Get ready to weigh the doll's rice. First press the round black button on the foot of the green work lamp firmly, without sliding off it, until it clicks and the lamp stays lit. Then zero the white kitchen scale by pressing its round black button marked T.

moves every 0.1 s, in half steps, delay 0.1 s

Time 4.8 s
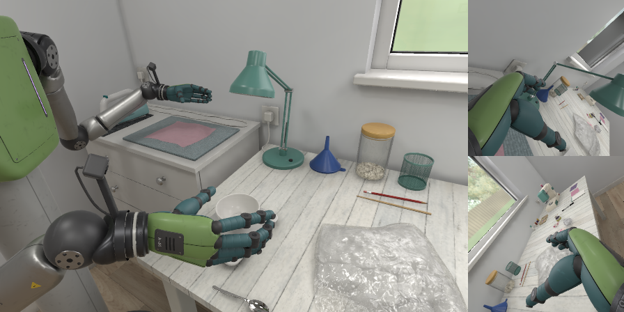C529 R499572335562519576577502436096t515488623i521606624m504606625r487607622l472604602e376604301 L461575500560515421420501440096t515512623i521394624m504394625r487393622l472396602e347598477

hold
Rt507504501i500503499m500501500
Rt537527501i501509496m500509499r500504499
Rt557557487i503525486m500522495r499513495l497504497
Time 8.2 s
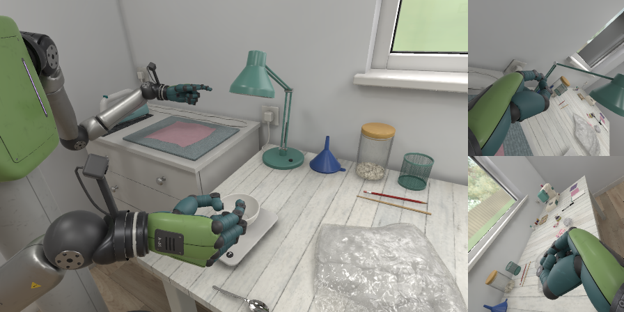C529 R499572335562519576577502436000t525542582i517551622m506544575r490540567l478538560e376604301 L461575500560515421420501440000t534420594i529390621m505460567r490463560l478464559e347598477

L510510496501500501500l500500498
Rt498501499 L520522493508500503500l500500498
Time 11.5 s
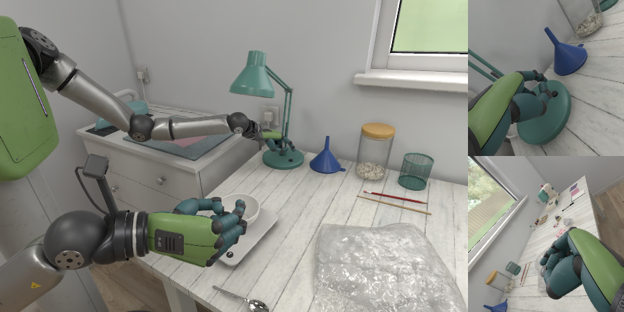C529 R499572335562519576577502436000t522544581i517551622m506544575r490540567l478538560e376604301 L534632476522597510411524461000t533422595i529390621m505459564r490462558l478462555e416589464

L490532501
L493532501
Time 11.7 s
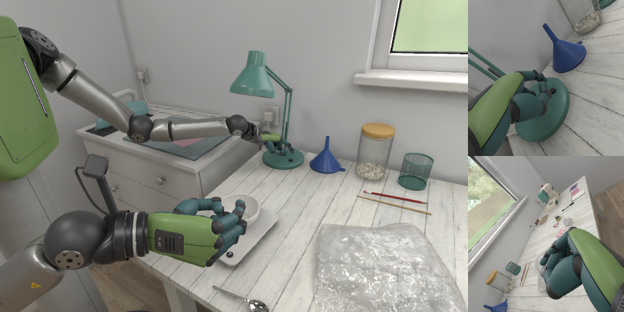C529 R499572335562519576577502436000t522544581i517551622m506544575r490540567l478538560e376604301 L533635477522597510411524461000t533422595i529390621m505459564r490462558l478462555e415589464

L496526501
L497520500500500503500
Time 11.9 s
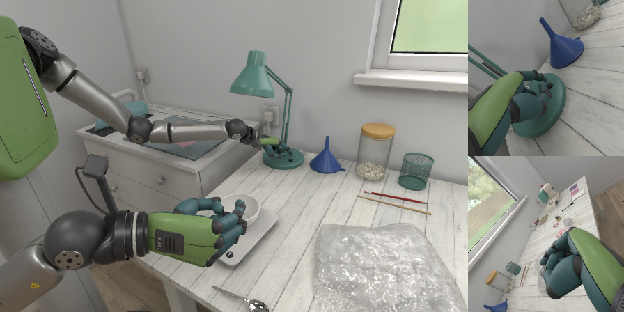C529 R499572335562519576577502436000t522544581i517551622m506544575r490540567l478538560e376604301 L532639477522597510411524461000t533422595i529390621m505459564r490462558l478462555e415590463

L496522498500500506500
L493520498498500507500
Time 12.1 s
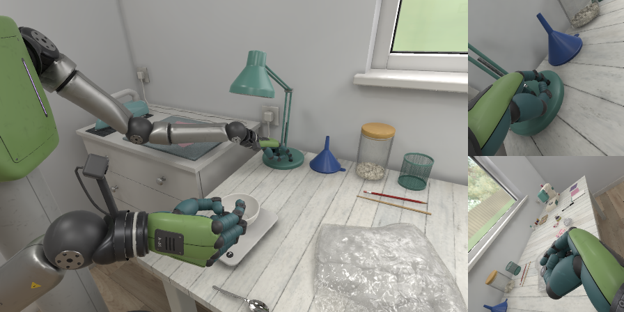C529 R499572335562519576577502436000t522544581i517551622m506544575r490540567l478538560e376604301 L532641477521597509411523461000t533422595i529390621m505459564r490462558l478462555e415590463

L490522498497500508500
L492522500i500502501
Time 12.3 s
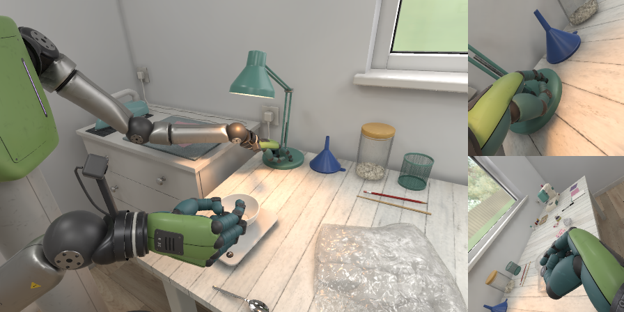C529 R499572335562519576577502436000t522544581i517551622m506544575r490540567l478538560e376604301 L531641476520598509411522460000t533422595i529386619m505459564r490462558l478462555e415590463

Li500506503
hold
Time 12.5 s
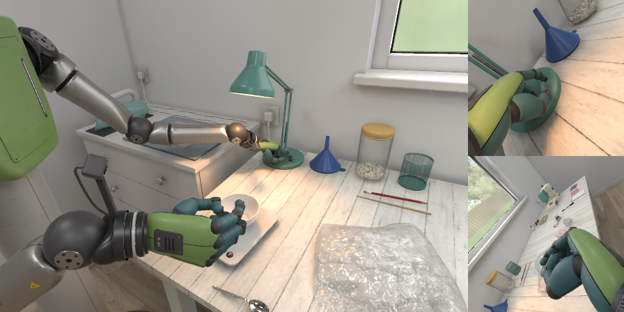C529 R499572335562519576577502436000t522544581i517551622m506544575r490540567l478538560e376604301 L531642476520598508411522460000t533422595i529384618m505459564r490462558l478462555e415590463

L496518501500500508500i500509504
Li500509504
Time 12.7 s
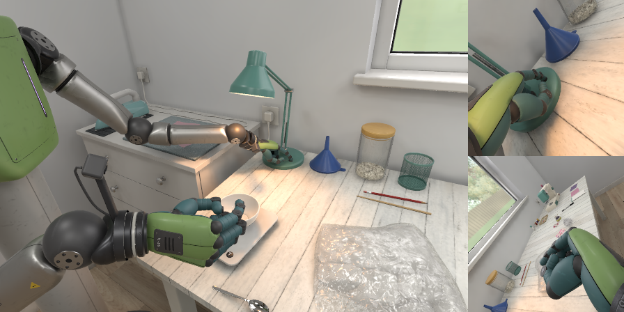C529 R499572335562519576577502436000t522544581i517551622m506544575r490540567l478538560e376604301 L531642476520598509411522460000t533422595i529384619m505459564r490462558l478462555e415590463

Li501508504
R501506504497500500500 L499512501500500506500i501509504
R500514508494498500500 L503502503501500501500i500510504
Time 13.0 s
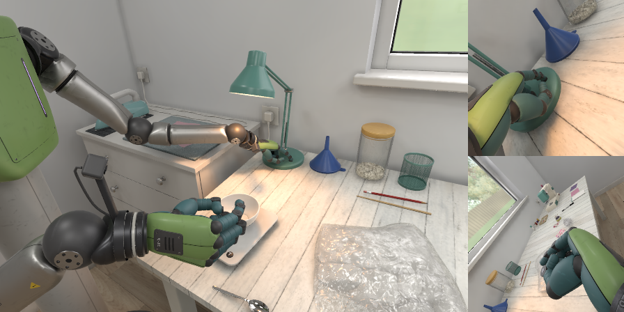C529 R499573336562520576577501436000t522544581i517551622m506544575r490540567l478538560e375604302 L531642476521597509411523461000t533422595i529385619m505459564r490462558l478462555e414590463

R499524514487494498500 L507492505501500499500i500511504
R498532518476490497500 L506480503i500510504
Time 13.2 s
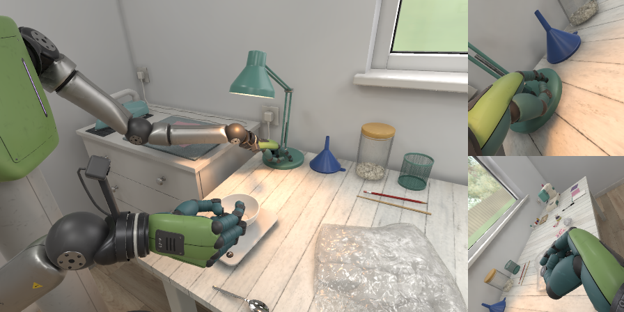C529 R498575337561522576578498438000t522544581i517551622m506544575r490540567l478538560e375604300 L532641476522597510411524461000t533422595i529390621m505459564r490462558l478462555e414590463

R496536522469488496500 L500464500500500500500i500508503
R496540525466488495500 L494450497501500499500i500502500
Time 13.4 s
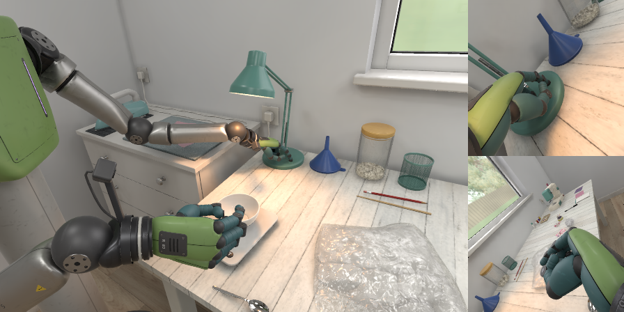C529 R498580339558530576581489442000t522544581i517551622m506544575r490540567l478538560e374603297 L532637476523597510411525461000t533422595i529396624m505459564r490462558l478462555e414590464

R496538525466488495500 L476442492503500494500i500495498
R496538525466486495500 L458436484505498490500i500494498
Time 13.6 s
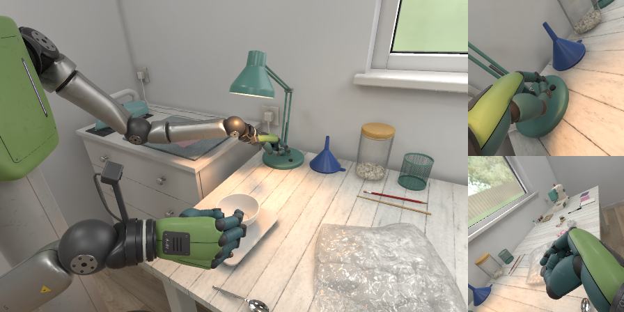C529 R497584342555539574583481448000t522544581i517551622m506544575r490540567l478538560e374601294 L530631476524596511412527461000t533422595i529395623m505459564r490462558l478462555e411592465

R496538525466486495500 L439438474505498488500i500495498
R496540525466488495500 L427448469506500486500e422536512
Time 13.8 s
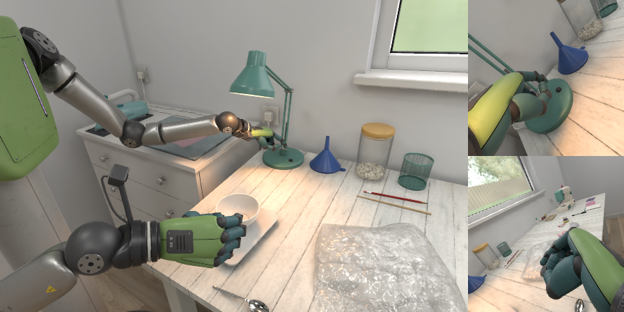C529 R497589345552547571585473455000t522544581i517551622m506544575r490540567l478538560e375600291 L524624473529595513414532461000t533422595i529391622m505459564r490462558l478462555e404596465

R496538525466488495500 L420458468508500485500
R496538528469486496500 L417468465508500485500
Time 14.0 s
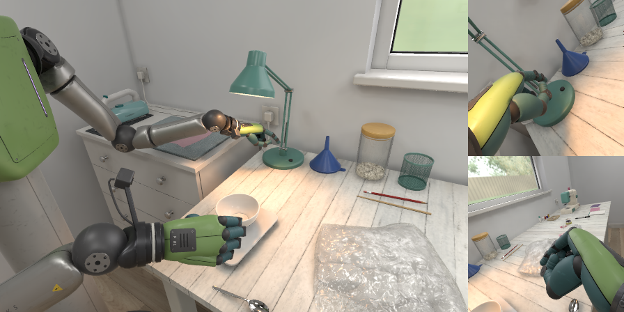C529 R496593348550555567586466463000t522544581i517551622m506544575r490540567l478538560e376599289 L515619469534593516416538462000t533422595i529390621m505459564r490462558l478462555e395600466

R497540527468486497500 L422478468506500486500
R496538528466488495500 L433484474503500489500
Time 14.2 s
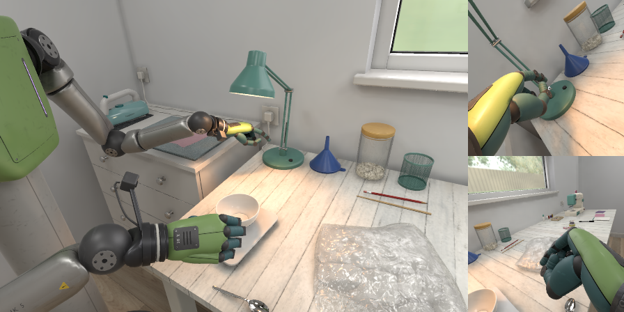C529 R495598350548562562588460473000t522544581i517551622m506544575r490540567l478538560e378599288 L507616465539590518418543463000t533422595i529390621m505459564r490462558l478462555e386603464

R494540527466488495500 L452490479502500493500
R494540527468488497500 L468494486502500496500
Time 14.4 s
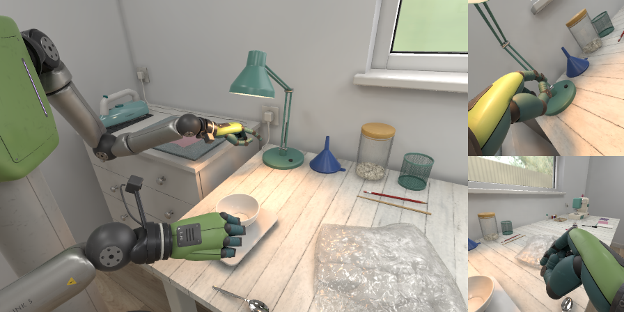C529 R495603353546568556588455482000t522544581i517551622m506544575r490540567l478538560e379598287 L501614463542589519419546463000t533422595i529390621m505459564r490462558l478462555e380604463

R496540528466486495500 L485498492
R496540528466486495500 L494502497
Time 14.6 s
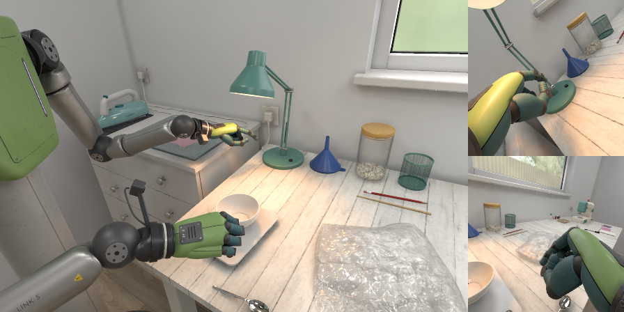C529 R494607356545574549587452493000t522544581i517551622m506544575r490540567l478538560e381598287 L499614462543588519420547464000t533422595i529390621m505459564r490462558l478462555e378605463

R496540528468488494500
R496540528468488494500e521500500 L500500500
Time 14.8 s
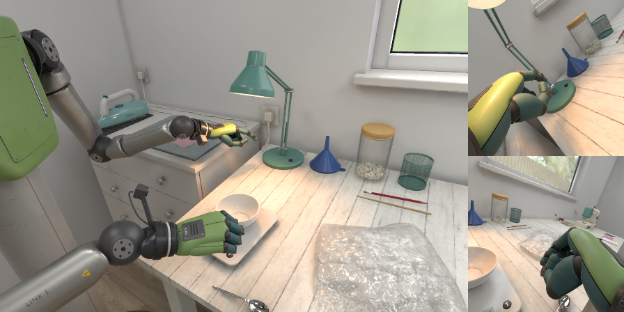C529 R493612359545579542586450503000t522544581i517551622m506544575r490540567l478538560e382599288 L499614462543588519420547464000t533422595i529390621m505459564r490462558l478462555e378605463

R496540528468486497500e523498498
R496542525468486497500e522500504
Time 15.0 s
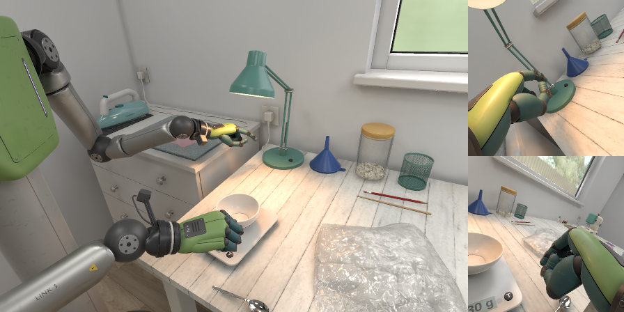C529 R493617361544583534585449514000t522544581i517551622m506544575r490540567l478538560e385598287 L499614462543588519420547464000t533422595i529390621m505459564r490462558l478462555e378605463

R494544527468488497500e517504509
R494542527469488496500e516506512
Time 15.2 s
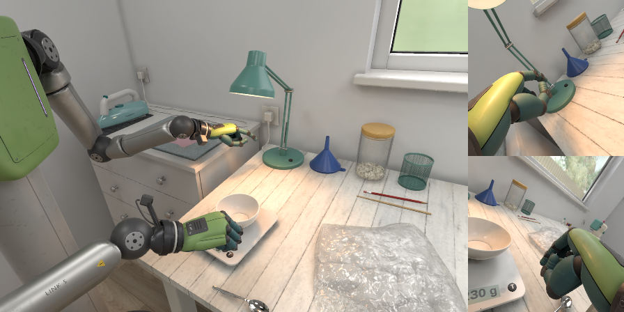C529 R492622364544586526583450524000t522544581i517551622m506544575r490540567l478538560e387599289 L499614462543588519420547464000t533422595i529390621m505459564r490462558l478462555e378605463

R495536521478492496500e509506513
R496528514490496498500e501506513
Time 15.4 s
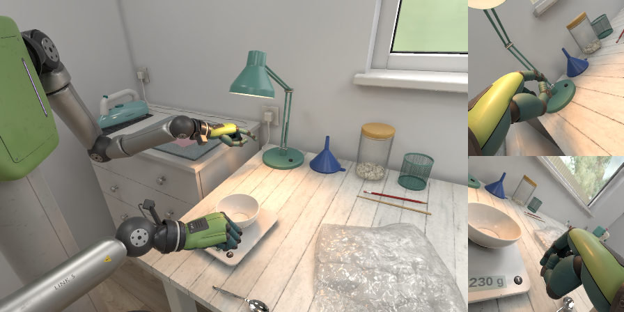C529 R492626366545587519581451531000t522544581i517551622m506544575r490540567l478538560e388599290 L499614462543588519419547464000t533422595i529390621m505459564r490462558l478462555e378605463

R498516507497498500500
R500506503
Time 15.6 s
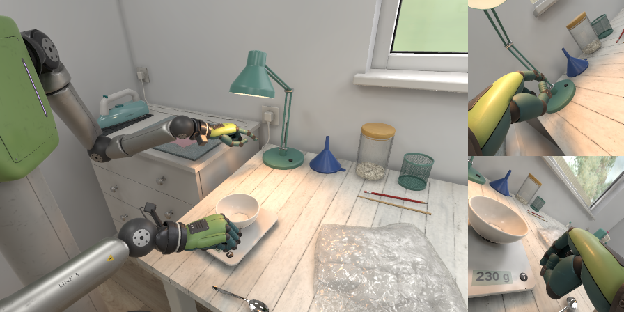C529 R491628367545587518581451533000t522544581i517551622m506544575r490540567l478538560e388600291 L499614462543588519420547464000t533422595i529390621m505459564r490462558l478462555e378605463

hold
R500500500
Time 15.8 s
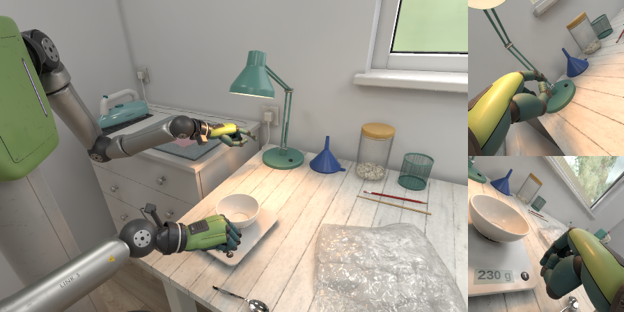C529 R491628367545587518581451533000t522544581i517551622m506544575r490540567l478538560e388600291 L499614462543588519420547464000t533422595i529390621m505459564r490462558l478462555e378605463

hold
R496506501
R491516505
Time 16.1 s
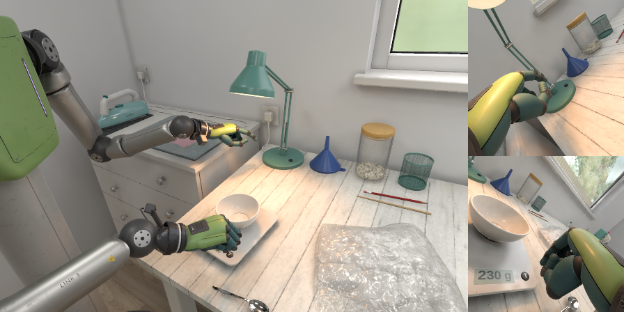C529 R491628367545587518581451533000t522544581i517551622m506544575r490540567l478538560e387600291 L499614462543588519420547464000t533422595i529390621m505459564r490462558l478462555e378605463

R490524509
R490532509
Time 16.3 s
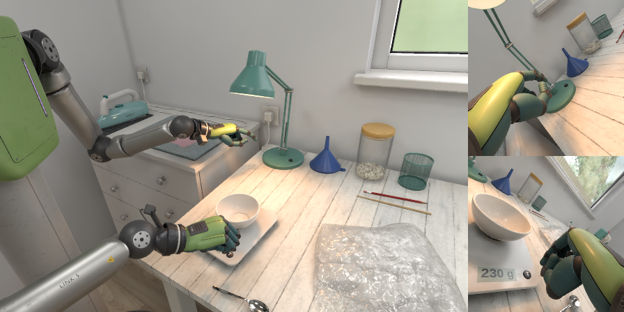C529 R490630368545587518581451533000t522544581i517551622m506544575r490540567l478538560e386601293 L499614462543588519420547464000t533422595i529390621m505459564r490462558l478462555e378605463

R493532504
R496526501
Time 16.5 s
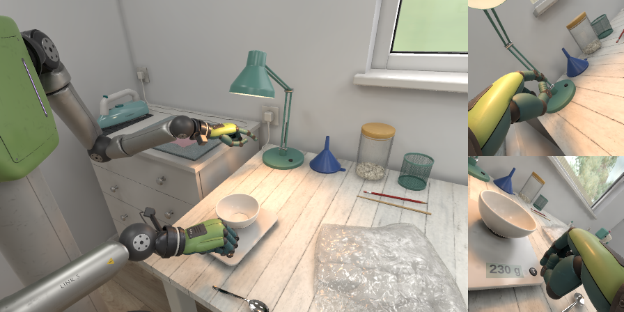C529 R489634369545587518581451533000t522544581i517551622m506544575r490540567l478538560e384602295 L499614462543588519420547464000t533422595i529390621m505459564r490462558l478462555e378605463

R497522500499500501500
R497520500498500504500
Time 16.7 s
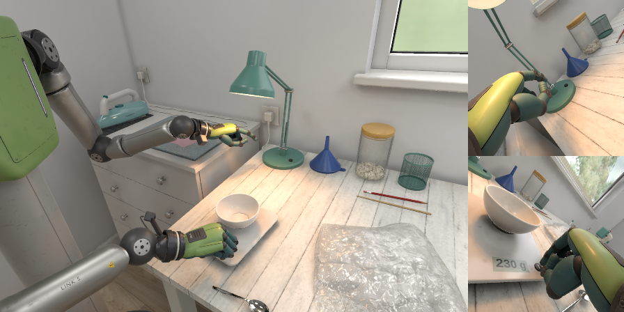C529 R489636369545587518581451533000t522544581i517551622m506544575r490540567l478538560e383602296 L499614462543588519419547464000t533422595i529390621m505459564r490462558l478462555e378605463

R497518500498500504500
R496520498497500506500
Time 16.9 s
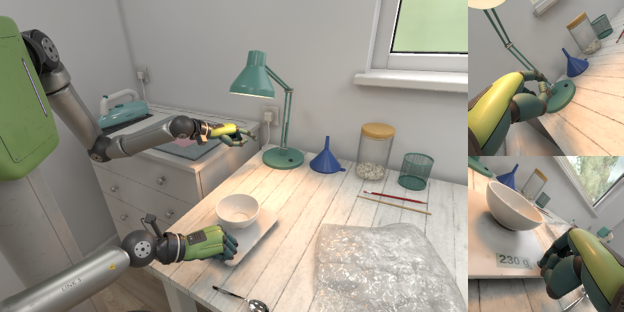C529 R489637369544588518581452533000t522544581i517552622m506544575r490540567l478538560e384602296 L499614462543588519420547464000t533422595i529390621m505459564r490462558l478462555e378605463

R496522498
Ri498497499
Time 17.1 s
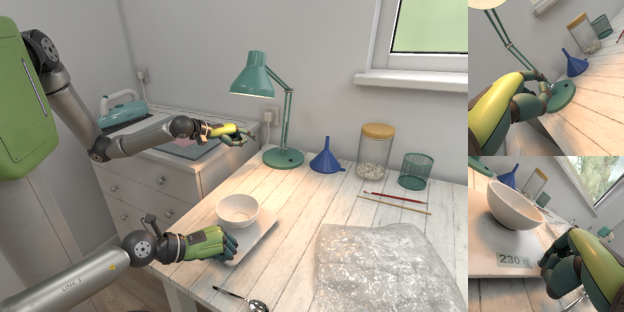C529 R488637369544588518582453533000t522544581i517553622m506544575r490540567l478538560e384602295 L499614462543588519420547464000t533422595i529390621m505459564r490462558l478462555e378605463

Ri498496499
Ri499493498
Ri499491496
R499518499i500488495
R500510500500502500500i501487495
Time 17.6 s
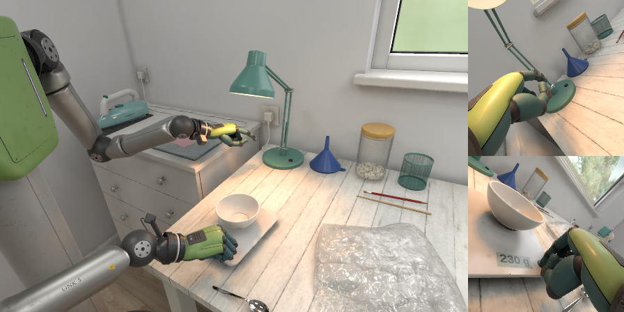C529 R488637369544588518582453533000t522544581i517552622m506544575r490540567l478538560e384602295 L499614462543588519420547464000t533422595i529390621m505459564r490462558l478462555e378605463

R500500500501500499500i501487495
R500488500i501489495
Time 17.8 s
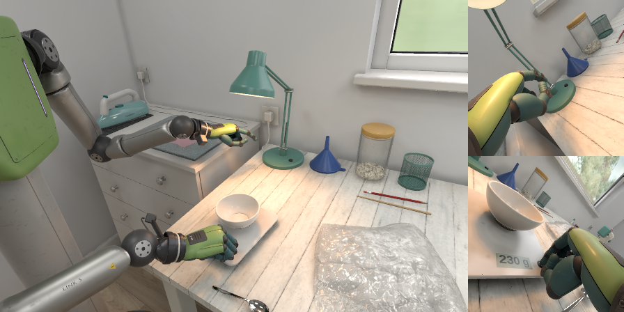C529 R489637369545588518581452533000t522544581i518548621m506544575r490540567l478538560e383602296 L499614462543588519420547464000t533422595i529390621m505459564r490462558l478462555e378605463

R499468499500500500500
R499450499i497502501
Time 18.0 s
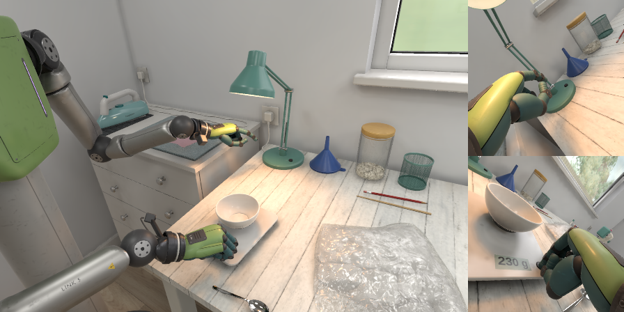C529 R489635369544588518581452533000t522544581i519540618m506544575r490540567l478538560e384602295 L499614462543588519419547464000t533422595i529390621m505459564r490462558l478462555e378605463

R492432491i496509507
R484418482i496510506e511478455
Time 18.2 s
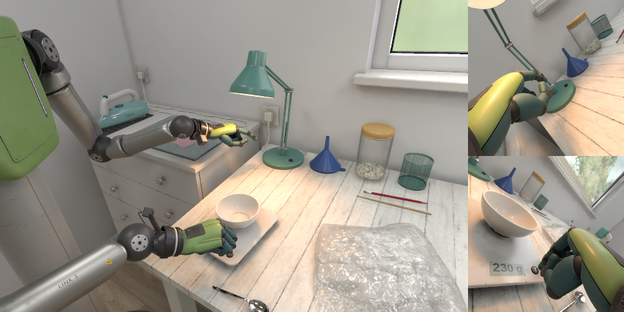C529 R488629368545588518581452533000t522544581i519543619m506544575r490540567l478538560e385601292 L499614462543588519419547464000t533422595i529390621m505459564r490462558l478462555e378605463

R473414470i499502501e504470442
R464418457
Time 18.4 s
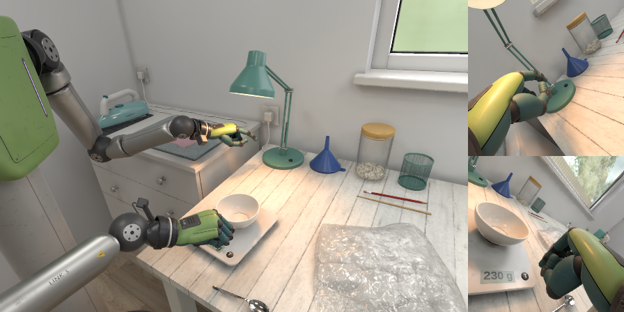C529 R486619366545587518581452533000t522544581i517549624m506544575r490540567l478538560e386597286 L499614462543588519420547464000t533422595i529390621m505459564r490462558l478462555e378605463

R460434453
R461454457i499500501
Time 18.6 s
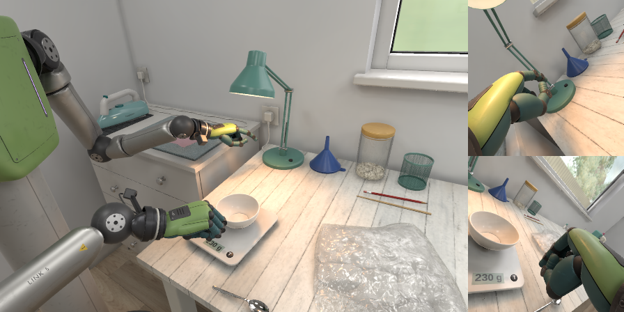C529 R482611361545587518581451532000t522544581i517547623m506544575r490540567l478538560e384593279 L499614462543588519419547464000t533422595i529390621m505459564r490462558l478462555e378605463

R471470465
R480482475i500499501
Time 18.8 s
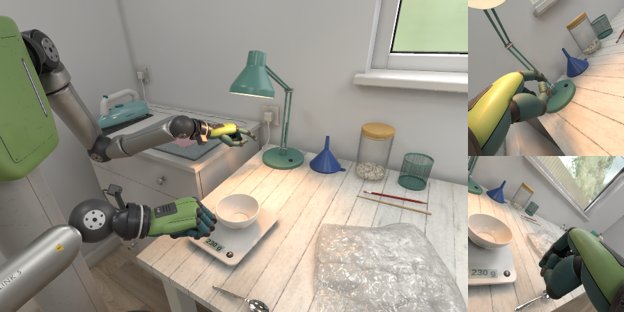C529 R478606356545588518581452533000t522544581i517548624m506544575r490540567l478538560e381590274 L499614462543588519419547464000t533422595i529390621m505459564r490462558l478462555e378605463

R489492488i500497499
Ri500499500
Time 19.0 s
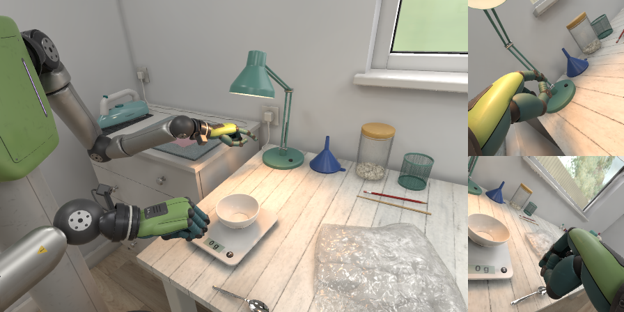C529 R476605354545588518581452532000t522544581i517548624m506544575r490540567l478538560e380588272 L499614462543588519419547464000t533422595i529390621m505459564r490462558l478462555e378605463

Ri500501500
hold
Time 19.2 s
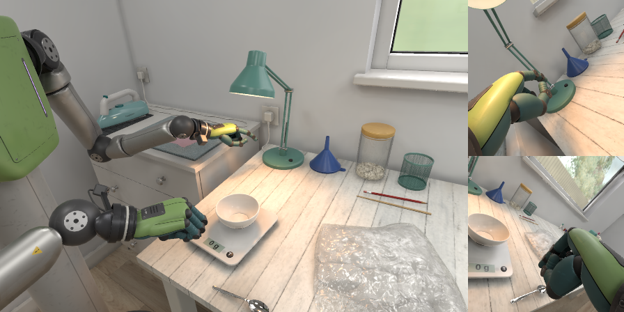C529 R476605354545588518581452532000t522544581i517547624m506544575r490540567l478538560e380588272 L499614462543588519419547464000t533422595i529390621m505459564r490462558l478462555e378605463

hold
hold
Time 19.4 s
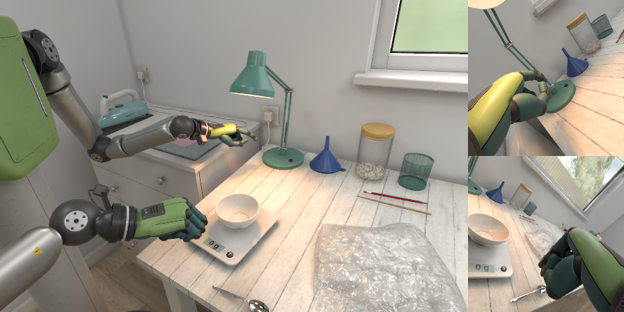C529 R476605354545588518581452532000t522543581i518545624m506544575r490540567l478538560e380588272 L499614462543588519419547464000t533422595i529390621m505459564r490462558l478462555e378605463

Ri500502501
hold
hold
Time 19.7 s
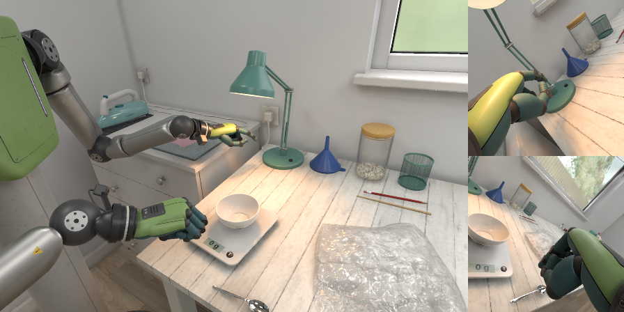C529 R476605354545588518581452532000t522544581i518547624m506544575r490540567l478538560e380588272 L499614462543588519419547464000t533422595i529390621m505459564r490462558l478462555e378605463

hold
hold
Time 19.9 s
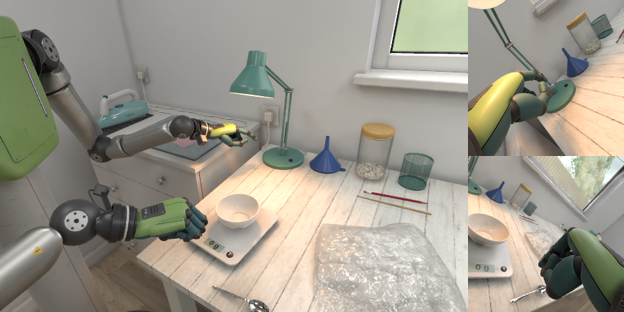C529 R476605354545588518581452532000t522544581i518547624m506544575r490540567l478538560e380588272 L499614462543588519420547464000t533422595i529390621m505459564r490462558l478462555e378605463

hold
hold
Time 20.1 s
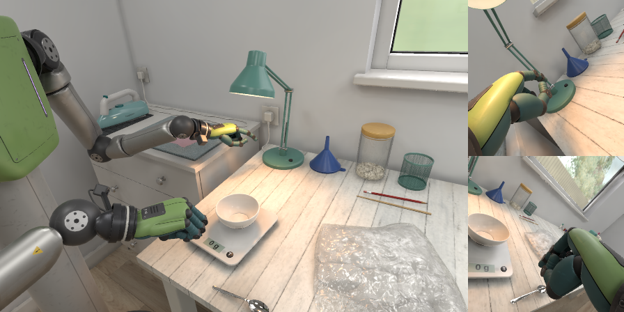C529 R476605354545588518581452532000t522544581i518547624m506544575r490540567l478538560e380588272 L499614462543588519420547464000t533422595i529390621m505459564r490462558l478462555e378605463

hold
hold
